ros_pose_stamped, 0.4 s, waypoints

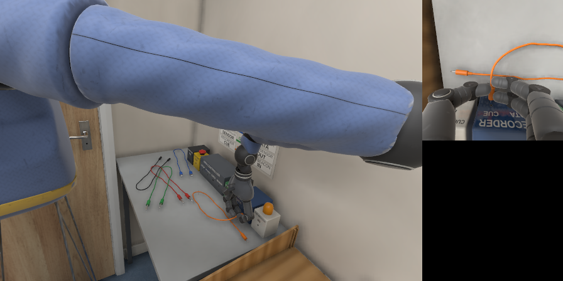R 653 -255 36, 3 0 -100, 18 98 0, 1, tips 0 -14 159, 15 7 161, -15 12 161. Base. Camera 103 -672 612, 62 69 -37, 76 -64 9
pose: {position: {x: 0.6527, y: -0.2547, z: 0.0361}, orientation: {x: 0.089, y: 0.996, z: 0.000, w: 0.013}}
gripper: {position: 0.0010}
thumb: {thumb_x: 0.0000, thumb_y: -0.0144, thumb_z: 0.1592}
index: {index_x: 0.0152, index_y: 0.0066, index_z: 0.1610}
middle: {middle_x: -0.0152, middle_y: 0.0116, middle_z: 0.1607}
base: {forward: 0.0000, left: 0.0000, turn_left: 0.000}

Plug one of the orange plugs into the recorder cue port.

pose: {position: {x: 0.6619, y: -0.2564, z: 0.0356}, orientation: {x: 0.087, y: 0.996, z: -0.001, w: 0.015}}
gripper: {position: 0.0001}
thumb: {thumb_x: 0.0000, thumb_y: 0.0015, thumb_z: 0.1490}
index: {index_x: 0.0152, index_y: -0.0073, index_z: 0.1518}
middle: {middle_x: -0.0152, middle_y: -0.0023, middle_z: 0.1527}
